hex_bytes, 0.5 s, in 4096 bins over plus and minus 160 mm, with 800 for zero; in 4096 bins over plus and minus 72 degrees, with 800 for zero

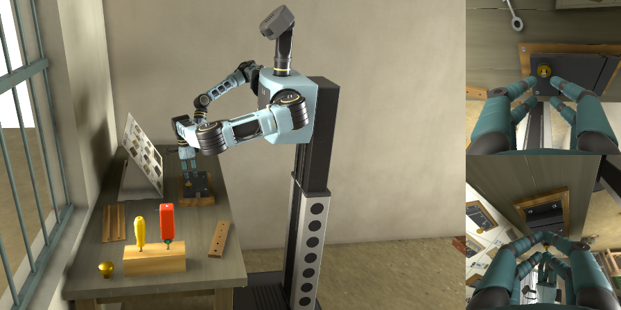R -153 670 1611, -8 82 -57, 99 0 -14, 0, tips 18 -6 131, 19 7 131, -19 5 130, -19 -8 130. L -158 704 1400, 15 99 2, -14 0 99, 19, tips 19 18 131, 19 -18 131, -19 -17 131, -19 18 131. Base. Camera 830, 1 40 92, 100 -2 0

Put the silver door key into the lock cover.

800800800800800800FFF8008008008008008008008008008008008007FA7FD7F980080080080C8009248328006E082C8006DB834800918834800800800
